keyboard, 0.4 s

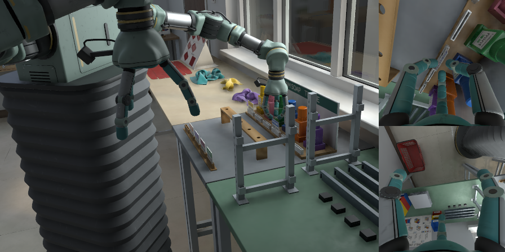R -93 220 625, 0 100 0, 43 0 90, 142, tips 0 -82 147, 71 41 147, -71 41 147. L 291 538 1383, -2 100 0, 30 1 95, 20, tips 0 18 146, 16 -9 147, -16 -9 147. Base. Camera 620, -3 37 93, 100 9 0

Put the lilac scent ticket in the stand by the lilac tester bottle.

L> a72 r11 s8 x1
